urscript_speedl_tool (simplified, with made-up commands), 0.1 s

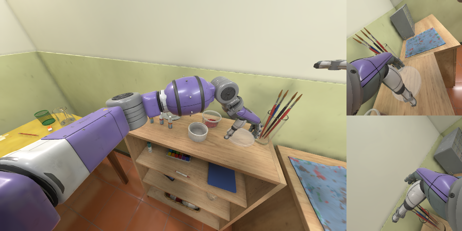R 375 63 262, -7 14 99, 100 -3 7, 96, tips 15 -12 123, 21 106 124, 4 106 125, -13 107 122. L 269 340 312, 7 100 -3, -100 7 -3, 96, tips 15 11 123, 21 -100 125, 4 -102 125, -13 -98 122. Camera 1368, 0 61 79, 100 0 0

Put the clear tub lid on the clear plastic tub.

right: speedl(in_tool([0.000, -0.001, 0.001, 0.00, 0.00, 0.00]), a=5)
right: rq_move(0)
right: set_thumb([0.000, 0.000, 0.000])
right: set_index([0.000, 0.000, 0.000])
right: set_middle([0.000, 0.000, 0.000])
right: set_ring([0.000, 0.000, 0.000])
left: speedl(in_tool([-0.143, 0.114, -0.069, 0.11, -0.02, -0.16]), a=5)
left: rq_move(35)
left: set_thumb([0.000, 0.000, 0.000])
left: set_index([0.000, 0.000, 0.000])
left: set_middle([0.000, 0.000, 0.000])
left: set_ring([0.000, 0.000, 0.000])
